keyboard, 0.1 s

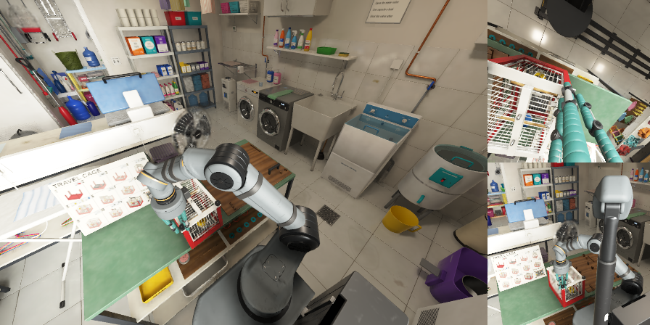R -253 635 325, 0 100 0, 28 0 -96, 31. Base. Camera 847, 0 66 75, 100 0 0

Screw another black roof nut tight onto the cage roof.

> q12
